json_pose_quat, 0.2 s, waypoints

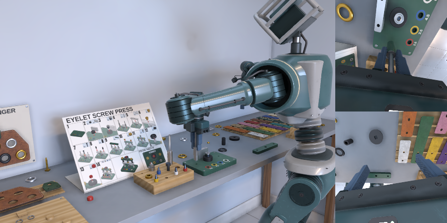R 352 -339 193, -1 -1 -100, 0 -100 1, 110. L 369 172 100, 0 -1 -100, -97 26 -1, 21. Base. Camera -272 1241 540, 58 -78 -22, -81 -59 -3
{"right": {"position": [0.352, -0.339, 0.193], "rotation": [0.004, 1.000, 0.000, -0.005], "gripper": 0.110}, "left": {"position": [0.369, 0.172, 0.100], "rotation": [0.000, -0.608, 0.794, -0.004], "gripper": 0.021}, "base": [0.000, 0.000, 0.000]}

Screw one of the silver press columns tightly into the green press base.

{"right": {"position": [0.351, -0.339, 0.193]}, "left": {"position": [0.368, 0.173, 0.096], "rotation": [0.001, -0.609, 0.794, 0.002], "gripper": 0.000}}
